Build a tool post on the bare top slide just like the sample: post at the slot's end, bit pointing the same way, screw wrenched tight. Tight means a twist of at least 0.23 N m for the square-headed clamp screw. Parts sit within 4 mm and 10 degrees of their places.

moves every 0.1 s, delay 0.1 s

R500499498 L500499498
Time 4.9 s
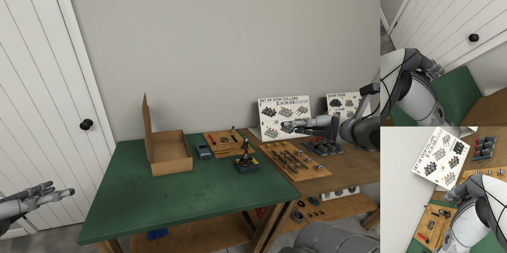C529 R587556357438533571578532553104t509490633i525612635m507613635r489613631e638595265 L415580308545529585587463467104t509510633i525388635m506387635r489387631e369611210

B499497501
B495488504
B490477509
L504498500 B486465513
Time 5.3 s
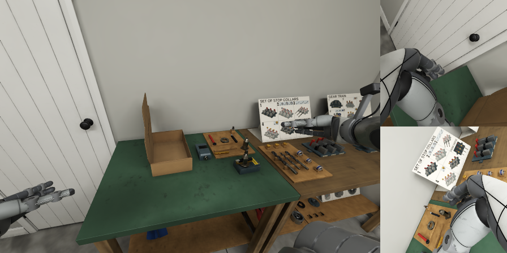C529 R587556356438534571579532553104t509490633i525612635m507613635r489613631e639595264 L416580308545528585586462467104t509510633i525388635m506387635r489387631e369611211

B482456517
B479448520
B477442522
B476439522
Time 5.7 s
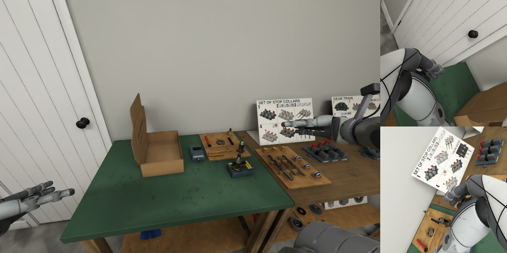C529 R587556356438533571578532553104t509490633i525612635m507613635r489613631e636595263 L415580308545529585587463467104t509510633i525388635m506387635r489387631e365611211

B476439523
B476440522
R499499499 B478445520
B481452518
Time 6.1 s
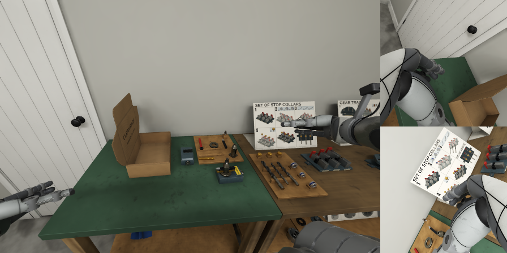C529 R586557357438533571578533553104t509490633i525612635m507613635r489613631e635595263 L415580308545529585587463467104t509510633i525388635m506387635r489387631e365611211

B485461515
B488472511
B493483506
hold
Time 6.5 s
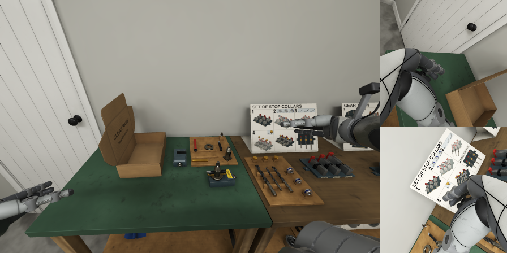C529 R586557356438533571578533553104t509490633i525612635m507613635r489613631e636594264 L414580308545529585587463467104t509510633i525388635m506387635r489387631e366611210

hold
hold
hold
hold
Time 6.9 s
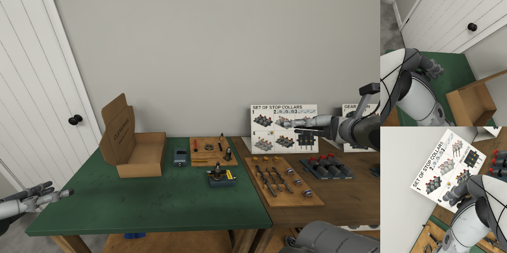C529 R586556356438534571578532553104t509490633i525612635m507613635r489613631e639594265 L415580308545529585587462467104t509510633i525388635m506387635r489387631e369611210

hold
hold
hold
hold
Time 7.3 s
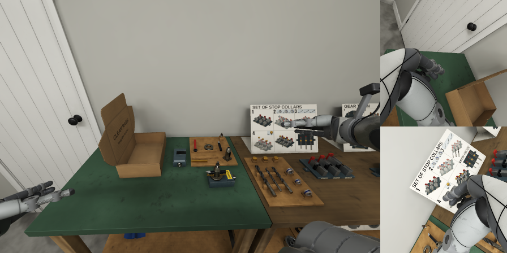C529 R586556357438533571578533553104t509490633i525612635m507613635r489613631e638595265 L415580308545529585587463467104t509510633i525388635m506387635r489387631e368611211

hold
Rr499483501
Rr499454491
Ri501500500r500435460
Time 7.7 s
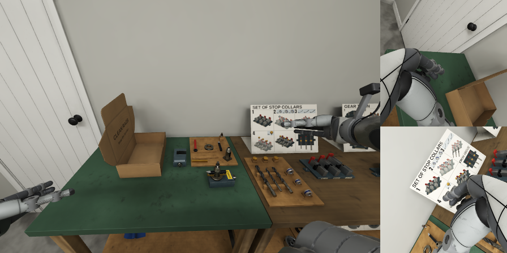C529 R586556357438534571578532553104t509490633i525612635m507613635r488601632e638595265 L415580308545529585587463467104t509510633i525388635m506387635r489387631e368611211

Rr501453443
Rr502481455
hold
Rr500500494
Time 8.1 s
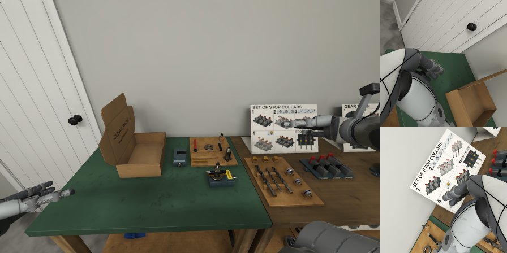C529 R587556357438534571578532553104t509490633i526612635m507613635r489543575e638595265 L415580308545529585587463467104t509510633i525388635m506387635r489387631e369611211

hold
Re504490490
Re508477477
Re510469471
